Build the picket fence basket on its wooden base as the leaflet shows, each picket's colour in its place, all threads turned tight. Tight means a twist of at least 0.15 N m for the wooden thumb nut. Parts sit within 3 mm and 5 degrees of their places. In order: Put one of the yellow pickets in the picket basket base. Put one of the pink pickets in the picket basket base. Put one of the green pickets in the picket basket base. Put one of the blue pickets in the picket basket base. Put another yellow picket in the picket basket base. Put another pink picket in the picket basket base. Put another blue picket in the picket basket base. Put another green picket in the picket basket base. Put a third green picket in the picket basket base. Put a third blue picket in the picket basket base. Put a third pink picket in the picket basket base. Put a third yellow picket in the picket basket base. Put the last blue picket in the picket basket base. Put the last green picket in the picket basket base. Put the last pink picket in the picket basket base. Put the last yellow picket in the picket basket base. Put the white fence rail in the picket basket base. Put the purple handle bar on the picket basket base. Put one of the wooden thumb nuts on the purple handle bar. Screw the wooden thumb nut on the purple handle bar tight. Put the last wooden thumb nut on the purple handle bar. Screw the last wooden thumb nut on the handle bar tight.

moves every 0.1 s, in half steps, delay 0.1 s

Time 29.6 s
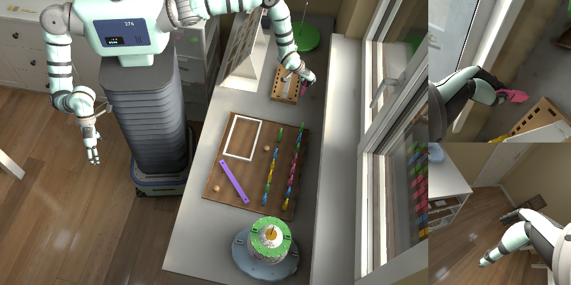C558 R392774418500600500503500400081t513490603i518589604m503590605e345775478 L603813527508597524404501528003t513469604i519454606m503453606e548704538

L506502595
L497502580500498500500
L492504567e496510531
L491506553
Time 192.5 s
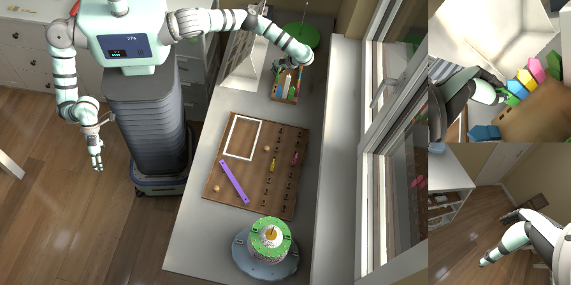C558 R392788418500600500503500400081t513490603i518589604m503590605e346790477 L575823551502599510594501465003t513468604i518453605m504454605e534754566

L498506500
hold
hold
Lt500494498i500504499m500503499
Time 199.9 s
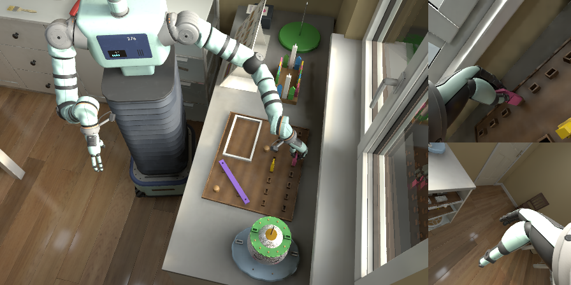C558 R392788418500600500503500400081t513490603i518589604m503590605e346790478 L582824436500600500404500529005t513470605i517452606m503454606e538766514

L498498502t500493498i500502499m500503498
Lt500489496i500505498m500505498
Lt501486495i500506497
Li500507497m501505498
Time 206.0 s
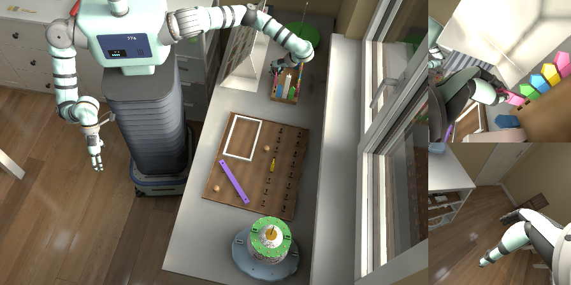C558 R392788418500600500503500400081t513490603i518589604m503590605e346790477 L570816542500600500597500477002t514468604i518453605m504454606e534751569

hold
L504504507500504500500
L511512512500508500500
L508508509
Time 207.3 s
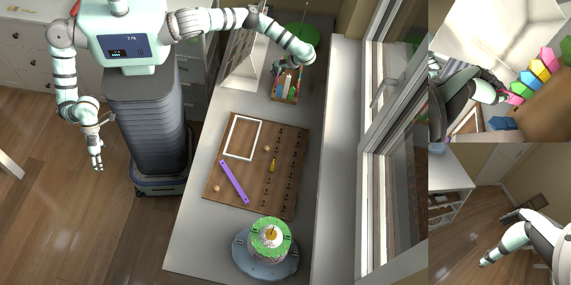C558 R392788418500600500503500400081t513490603i518589604m503590605e346790477 L573819544495600499593504464002t514469605i518453605m504455606e536752565

L498506502
L498508502
L496510501
L498510500
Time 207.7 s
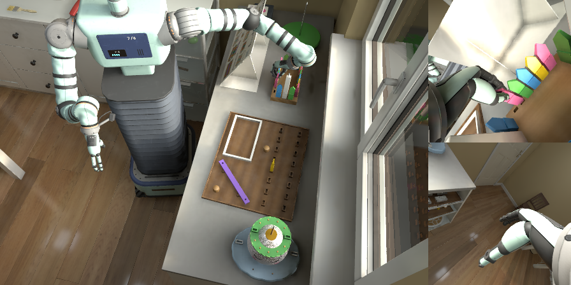C558 R391788418500600500503500400081t513490603i518589604m503590605e346790477 L573820544493600498591506460002t514469605i518453605m504455606e536752564

L498510500e505504493
L498510500e505500493
L498506502500500500500
hold
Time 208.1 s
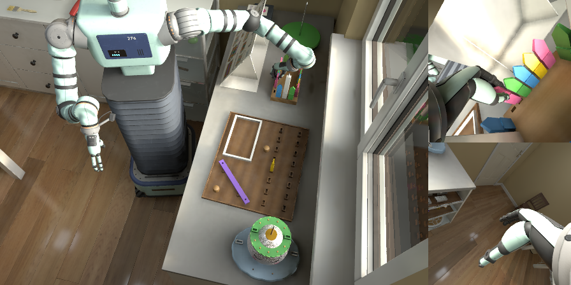C558 R392788418500600500503500400081t513490603i518589604m503590605e346790477 L573823544493600498591506460002t514469605i518453605m504455606e537753563

hold
L498500500
hold
L498498500
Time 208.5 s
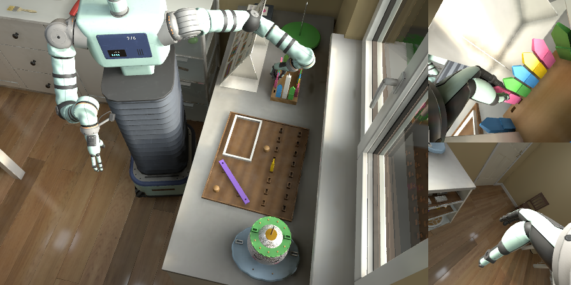C558 R391788418500600500503500400081t513490603i518589604m503590605e346790477 L573823544493600498591506460002t514469605i518454605m504455606e537753562

L498492500
L498490502
L498492502
L498494500
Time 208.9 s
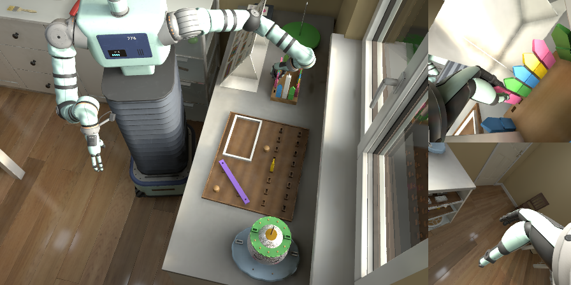C558 R392788418500600500503500400081t513490603i518589604m503590605e346790477 L573823544493600498591506460002t514469605i518453605m504455606e537753563

hold
hold
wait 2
L497494503
hold
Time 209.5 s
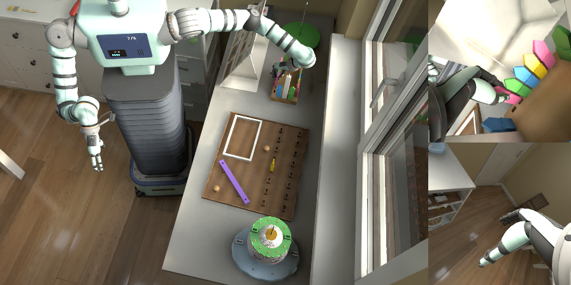C558 R392788418500600500503500400081t513490603i518589604m503590605e346790477 L573822544493600498591506460002t514469605i518453605m504455606e537752563

L498496500
hold
hold
Lt500488496i499506498
L496498501499496496500
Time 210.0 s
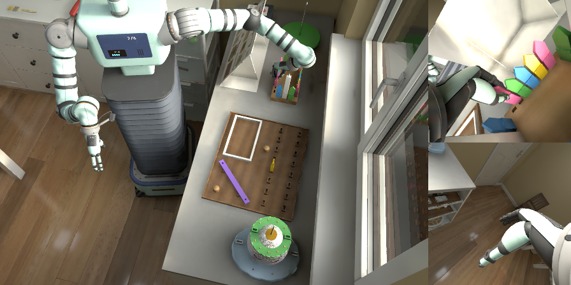C558 R392788418500600500503500400081t513490603i518589604m503590605e346790477 L573822544493600498591506460002t514469605i518453605m504455606e537752563

L496500499500494492500
L496504499
L496508501500498498500
L498508500
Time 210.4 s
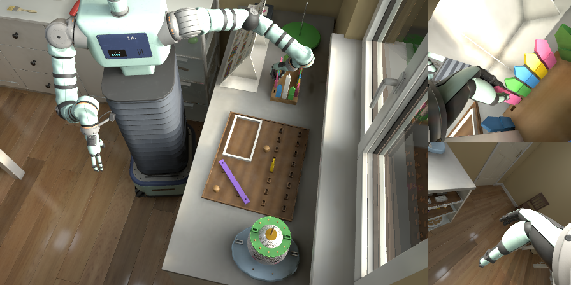C558 R391788418500600500503500400081t513490603i518589604m503590605e346790477 L572823544496600498593503462002t514469605i517453605m504455606e536753565

L498508500
L498508500
L498506502
L498506502
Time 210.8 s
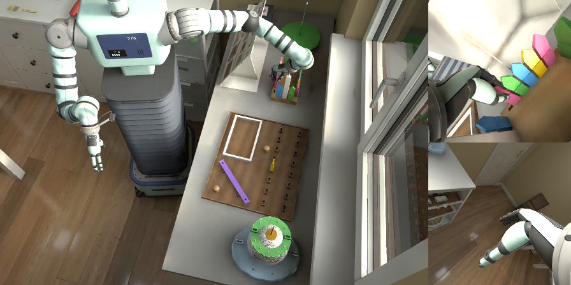C558 R392788418500600500503500400081t513490603i518589604m503590605e346790477 L572826544496600497593502463002t514469605i517453605m504455606e535755564

L498506500
hold
hold
Lt499493498i500504499m500503499
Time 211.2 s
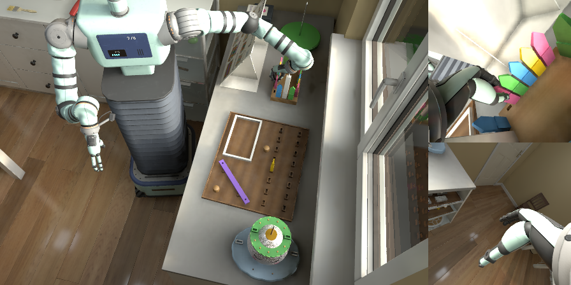C558 R391788418500600500503500400081t513490603i518589604m503590605e346790477 L572827544496600497593502463002t514469605i517453605m504455606e535756563

L498498500t500499500i500501500m500501500
Lt500501500i500499500m500499500
Lt500501500i500498500m500498500
Lt500502500i500498500m500498500
L498494502t500502500i500497500m500497500
L498478502t500507499i500493499m500492499
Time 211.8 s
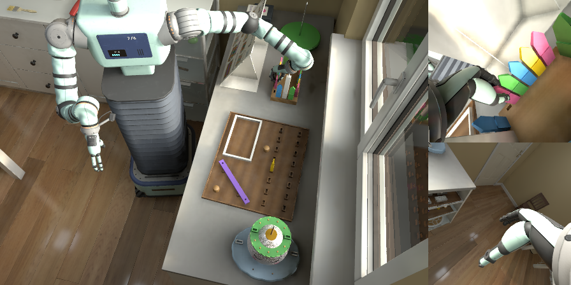C558 R392788418500600500503500400081t513490603i518589604m503590605e346790477 L572827544496600497593502463006t514470605i517451606m504453606e535756563

L496460501500498500500t499509499i500490499m500489499
L496450499500492500500i500493500
L492446493500484498500
L483448477500474498500
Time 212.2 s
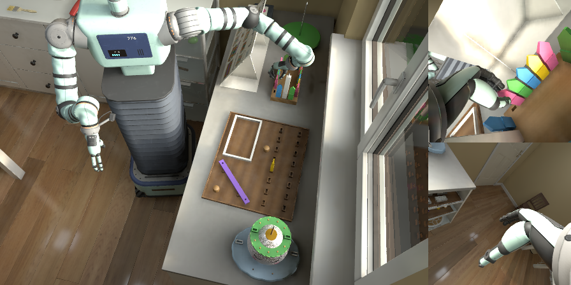C558 R392788418500600500503500400081t513490603i518589604m503590605e346790477 L572820544497600497594502465024t513478604i517442605m504443605e536750566

L474454465498468498500
L472466457497464497500
L471476451497462497500
L473484451498464498500
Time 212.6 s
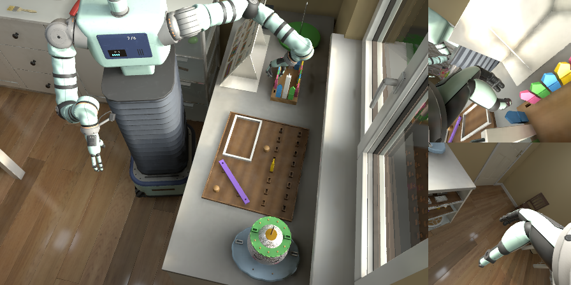C558 R392788418500600500503500400081t513490603i518589604m503590605e346790477 L568811537501600497599499488027t513480604i517441605m504441605e535743571

L475488452498464498500e488518511
L477490452497462497500e484532512
L478490454499462496500e484526512
L480490455499462496500
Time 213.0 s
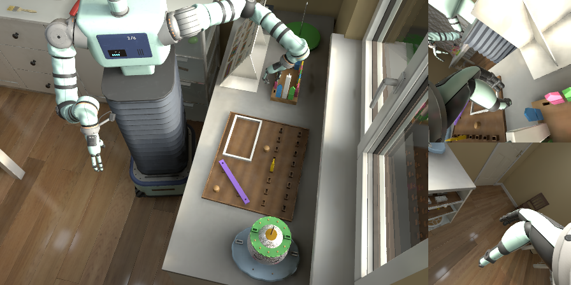C558 R392788418500600500503500400081t513490603i518589604m503590605e346790477 L563808526504600496599496516027t513480604i517441605m504441605e533745574

L482490455497464497500
L482492455497464497500
L485492456497464497500
L487492458497464497500
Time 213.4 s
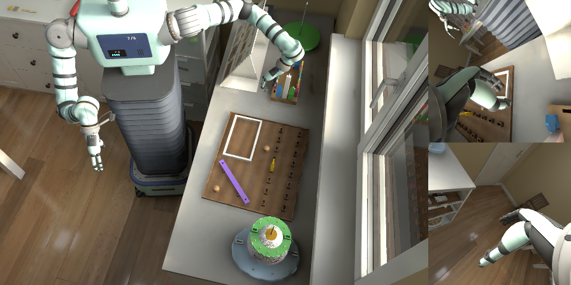C558 R392788418500600500503500400081t513490603i518589604m503590605e346790477 L559807515508600498590493543027t513480604i517441605m504441605e530748576

L487492458497464497500
L487492458497464495500
L487492460497464495500
L489492459499464496500
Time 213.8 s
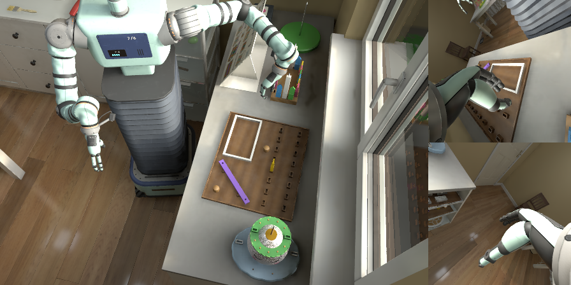C558 R392788418500600500503500400081t513490603i518589604m503590605e346790477 L557806506512599500574491566027t513480604i517441605m504441605e529750577

L489492459499464496500
L491492459497464497500
L491492459497464497500
L491492459497464495500
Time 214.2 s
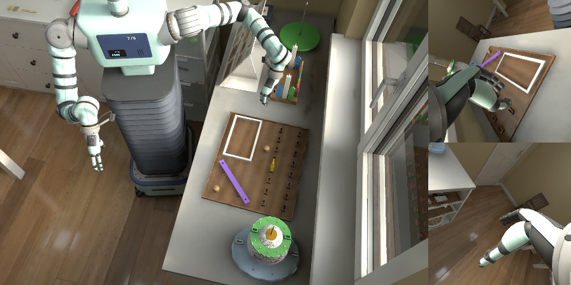C558 R392788418500600500503500400081t513490603i518589604m503590605e346790477 L555805496515599503552490585027t513480604i517441605m504441605e529751576

L491492459499464494500
L493490459499464496500
L496492460497464497500e510508481
L496492460497464495500e510512479
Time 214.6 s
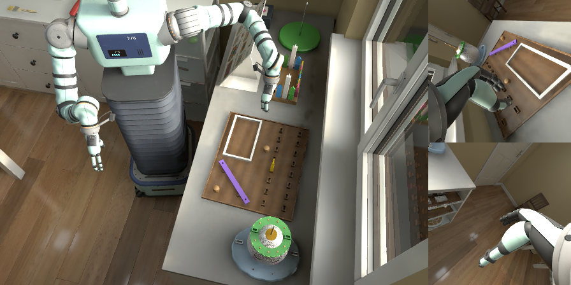C558 R392788418500600500503500400081t513490603i518589604m503590605e346790477 L554804487517598507526489596027t513480604i517441605m504441605e531751573

L493492459499464494500e515510472
L495492458499464496500
L497492458497464497500
L497492458497464497500
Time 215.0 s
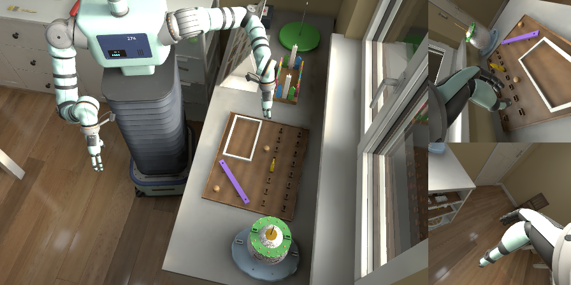C558 R392788418500600500503500400081t513490603i518589604m503590605e346790477 L553803477517598511498489599027t513480604i517441605m504441605e534753567

L497494458499464496500
L499494457499462494500
L499494455497462495500
L499494455497464497500
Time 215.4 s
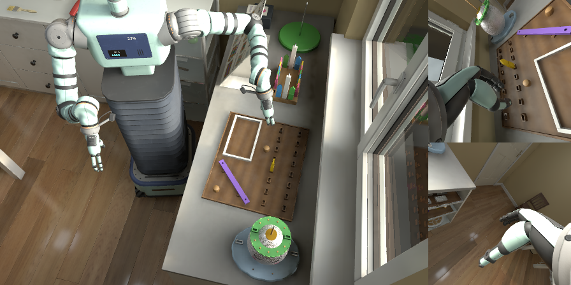C558 R392788418500600500503500400081t513490603i518589604m503590605e346790477 L553802467517597515470491595027t513480604i517441605m504441605e539755557

L501496455499464496500e513518436
L501498455499464496500e508520433
L502498453499464496500
L502500453499464496500
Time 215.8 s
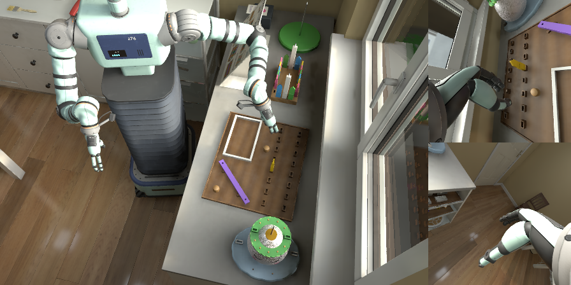C558 R392788418500600500503500400081t513490603i518589604m503590605e346790477 L554802458515597518447492585027t513480604i517441605m504441605e542759542

L504502452497464495500
L506506450497464495500
L506510450499464496500
L505514448499464496500
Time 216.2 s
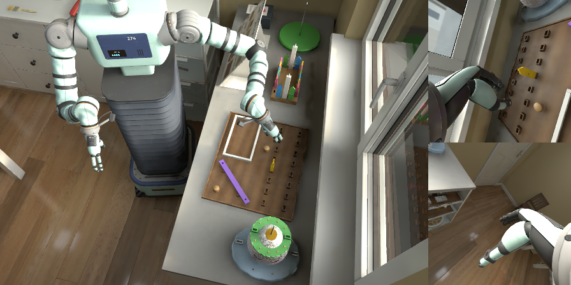C558 R392788418500600500503500400081t513490603i518589604m503590605e346790478 L555804446512597522423495564027t513480604i517441605m504441605e541763526

L507520447497466495500
L506528450497468495500
L505534456499470496500
L504534472499478496500
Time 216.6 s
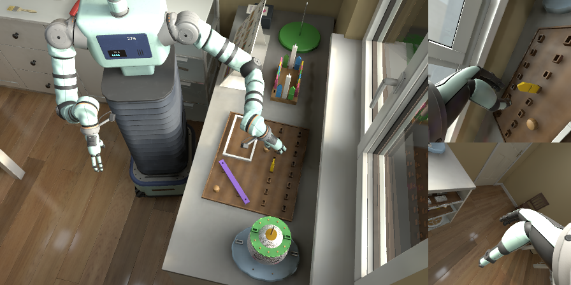C558 R392788418500600500503500400081t513490603i518589604m503590605e346790478 L557809434509597524409498541027t513480604i517441605m504441605e534770508

L501530487497486497500
L500516498498494498500
hold
hold
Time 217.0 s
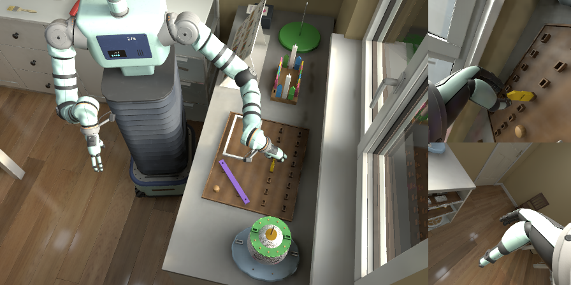C558 R392788418500600500503500400081t513490603i518589604m503590605e346790478 L558816429507597525404500529027t513480604i517441605m504441605e530772501

hold
L498516500t500498500i500503500m500503500
L498534500t500495500i500505500m500505500
L498534500i500505500m500505500
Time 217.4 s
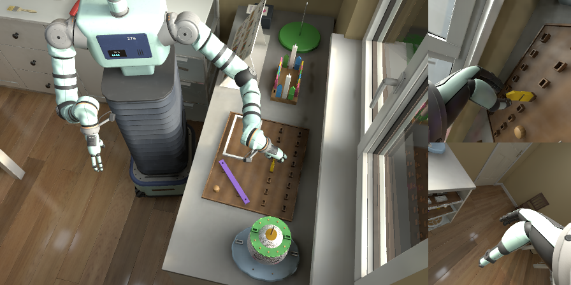C558 R392788418500600500503500400081t513490603i518589604m503590605e346790478 L558818429507597525404500529026t513480604i517442605m504442605e530773501

L498528502t500496500i500505500m500505500
L498516502t500497500i500505500m500505500
Lt500497500i500505500m500505500
Lt500497500i500506500m500505500
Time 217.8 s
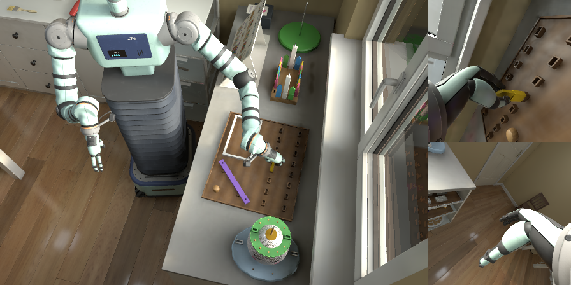C558 R392788418500600500503500400081t513490603i518589604m503590605e346790478 L558825429507597525404500529014t513475604i517448606m504448605e528774500

Lt500496500i500506500m500505500
Lt499496500i500506500m500505500
Lt499496501i500505500m500505500
Lt500498499i500503498m500501499
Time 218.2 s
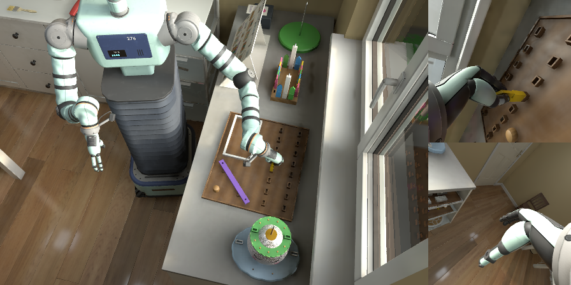C558 R392788418500600500503500400081t513490603i518589604m503590605e346790478 L558825429507597525404500529005t513472604i517454606m504454606e528774500

L498498502t501493497i500505497m500501498
Lt502488495i500506497m500502498
L497496503t502487495i500505497
L497482503t502488496i500504497
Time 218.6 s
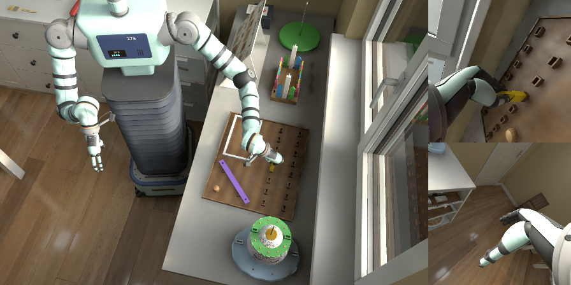C558 R392788418500600500503500400081t513490603i518589604m503590605e346790478 L558825429507597525404500529004t513472604i518458605m503455604e528774500

L498466502
L498456502500504500500i499505497
L498450502500510500500
L501440504500518500500
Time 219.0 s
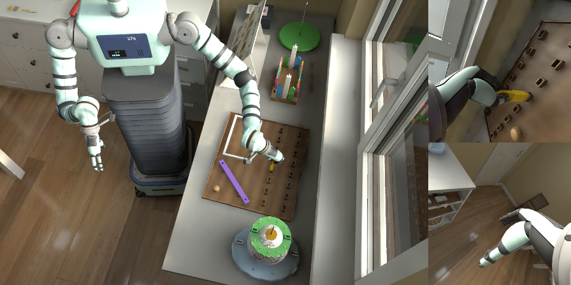C558 R392788418500600500503500400081t513490603i518589604m503590605e346790478 L558820429508597525405500530003t513471604i518456605m503455605e530773501

L506432507500526500500e534466524
L510428510500534500500
L514428516500536500500
L517432521500536500500
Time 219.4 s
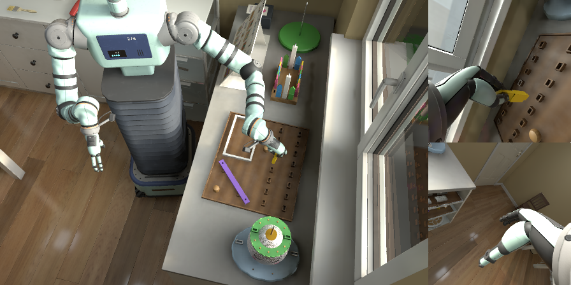C558 R392788418500600500503500400081t513490603i518589604m503590605e346791478 L559807430512597523411500545003t513470604i518455605m503455605e536766507

L520440528500536500500
L520450537500536502500
L517460543500536502500
L513472550500536500500
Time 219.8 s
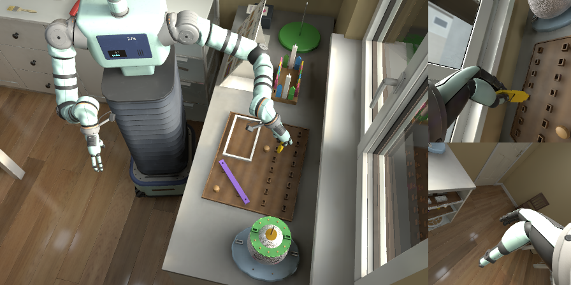C558 R392788418500600500503500400081t513490603i518589604m503590605e346790478 L564794435518597518427500569003t513470604i517455605m503455605e544756519

L508480556500536500500
L504488556500536500500
L498494558502536500500
L496498556502536500500
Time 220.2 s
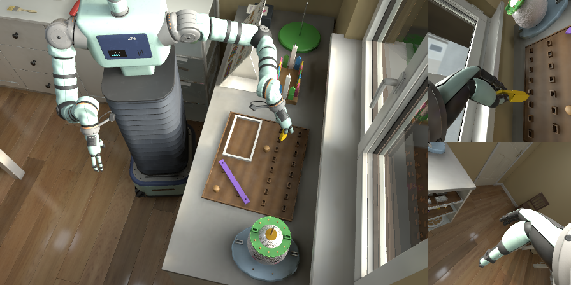C558 R392788418500600500503500400081t513490603i518589604m503590605e346790478 L567789445522597512450501586003t513470604i517455605m503455605e545751537

L493502555500536500500
L491504555500536500500t501491497i500508497m500503498e478514562
L489504553502536500500e477512556
L488504552502536500500e476510552
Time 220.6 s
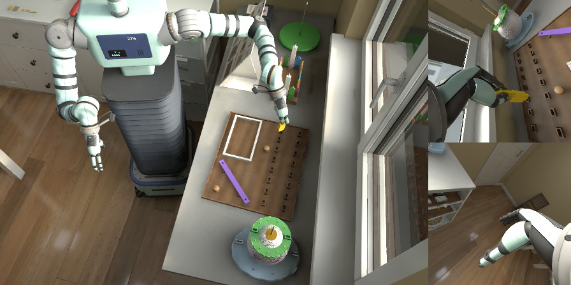C558 R392788418500600500503500400081t513490603i518589604m503590605e346790477 L566789459525597505479501598003t513470604i518455605m503455605e541752552

L487506552500536500500e476504550
L487508552500536500500e477502546
L486508550502538500500e478504539
L486508548502538502500
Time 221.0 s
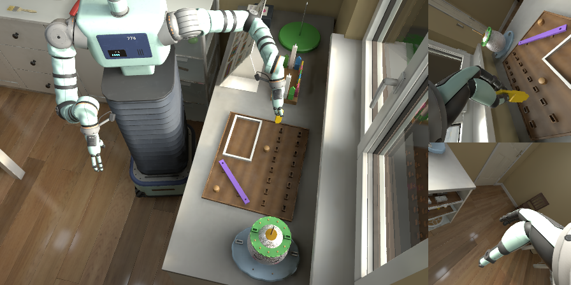C558 R392788418500600500503500400081t513490603i518589604m503590605e346790477 L563791470526596498507501600003t513470604i519456605m503455604e536754564

L486508548500536502500
L486510550500536500500
L484510550502538500500
L484510548502538502500
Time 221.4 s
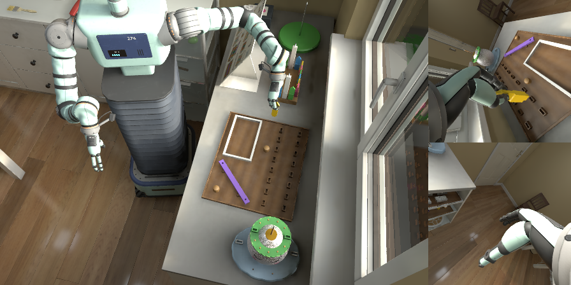C558 R392788418500600500503500400081t513490603i518589604m503590605e346790477 L560794481525596490535500594003t513470604i519456605m503455604e531755572

L486512548500536502500
L486512548500536500500
L486512548502538500500
L486512550502538500500
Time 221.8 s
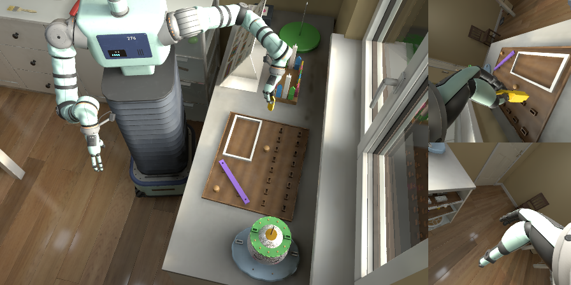C558 R392788418500600500503500400081t513490603i518589604m503590605e346790477 L557797491521596484560501580003t513470604i519456605m503455604e526755577

L488512550502538500500
L488512550502536502500
L488514552502536502500
L491514553502538500500
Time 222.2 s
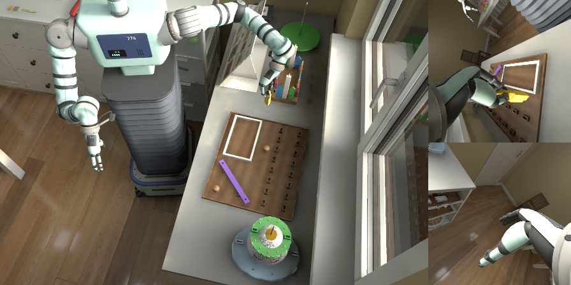C558 R392788418500600500503500400081t513490603i518589604m503590605e346790477 L555800502516596479580500560003t513470604i519456605m503455604e524754580

L493514553502538500500
L495516554502536500500
L499518555502536502500
L504518556502538502500
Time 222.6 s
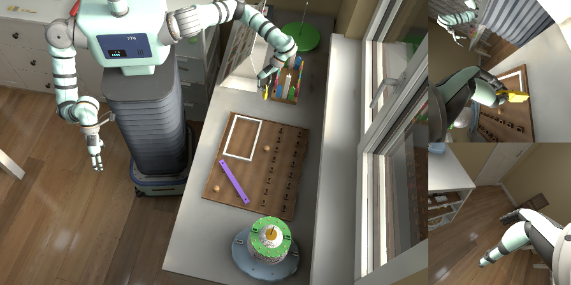C558 R392788418500600500503500400081t513490603i518589604m503590605e346790477 L553804513509596475594500535003t513470604i519456605m503455604e523752582

L508520558502538500500
L518522557502536500500
L526522556502536500500
L537522549502536500500
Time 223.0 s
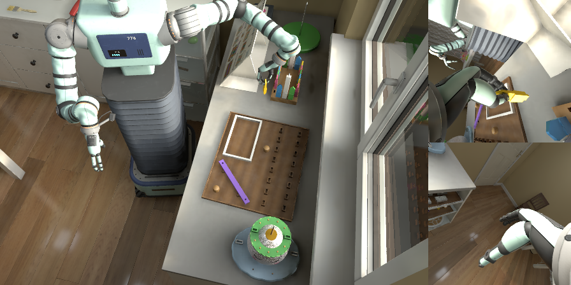C558 R392788418500600500503500400081t513490603i518589604m503590605e346790477 L556809526501596474600501507003t513470604i519456605m503455604e525750581

L543520540502532498500
L529512522502518498500
hold
hold
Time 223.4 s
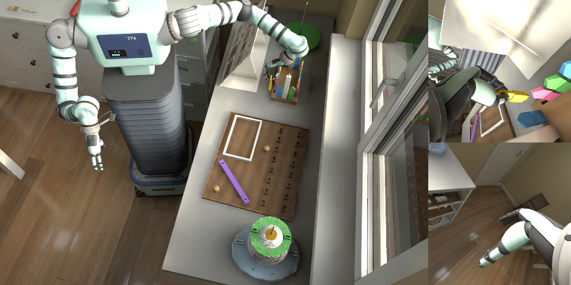C558 R392788418500600500503500400081t513490603i518589604m503590605e346790477 L563813534496596474599500486003t513470604i519456605m503455604e529751576

hold
L518504508502510500500
L536514515502518500500
L533518509500514500500
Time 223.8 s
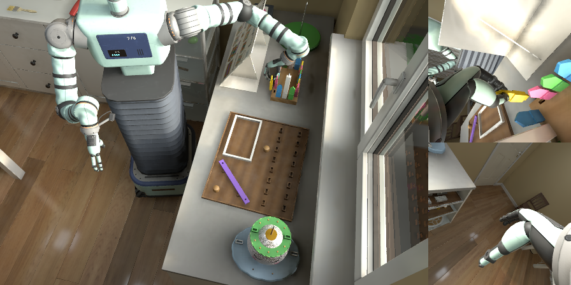C558 R391788418500600500503500400081t513490603i518589604m503590605e346790477 L565814535495597475598500482003t513470604i519456605m503455604e531751574

L521514504500510498500
L509506502
hold
hold
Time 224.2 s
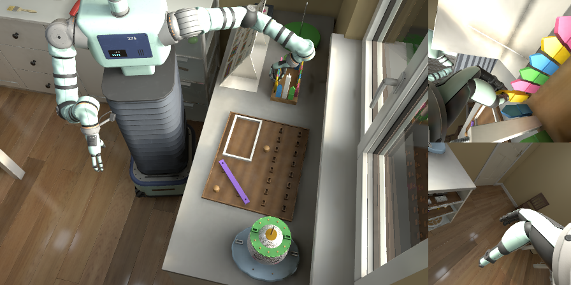C558 R392788418500600500503500400081t513490603i518589604m503590605e346790477 L570818537493597475596500474003t513470604i519456605m503455604e534753569

hold
L500498502
L501502504499500504500
L501506506495500507500
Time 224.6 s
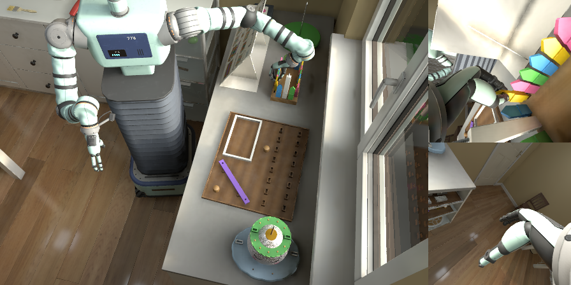C558 R391788418500600500503500400081t513490603i518589604m503590605e346790477 L570818537493597475596500474003t513470604i519456605m503455604e533753568

L501506506495502507500t502491497
L499506504
L497508503
L497508503
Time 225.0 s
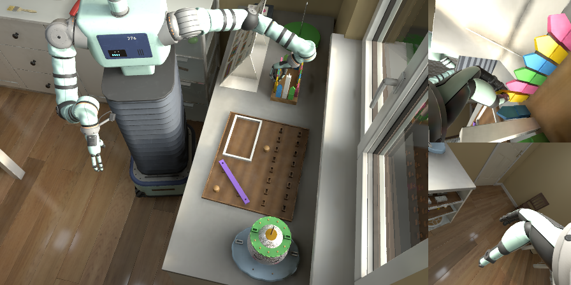C558 R392788418500600500503500400081t513490603i518589604m503590605e346790477 L571820538489596473596504473003t514470604i519456605m503455604e535754566

L498508500
L498508500
L498506500
L498506500
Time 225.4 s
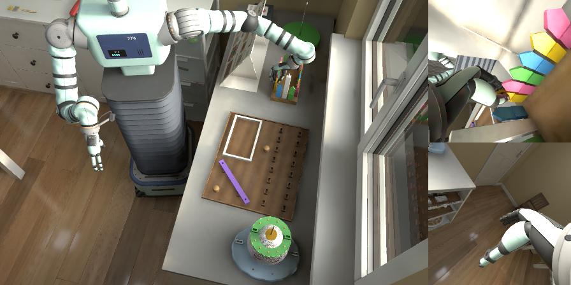C558 R391788418500600500503500400081t513490603i518589604m503590605e346790477 L571822538488596473596504473003t514470604i519456605m503455604e534756565

L498506500
hold
hold
hold
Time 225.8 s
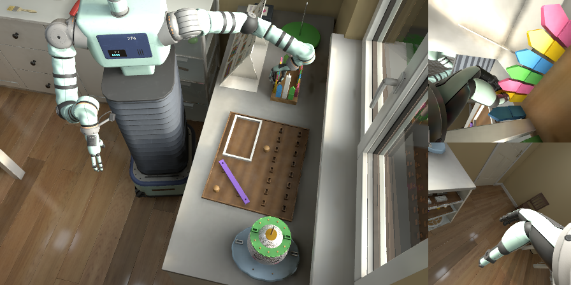C558 R392788418500600500503500400081t513490603i518589604m503590605e346790477 L571824538489596473596504473003t514470604i519456605m503455604e534757564

Lt501494498i499505498m500502499
Lt500499500i500501500m500501500
L498496502t500501500i500499500m500499500
Lt500501500i500498500m500498500
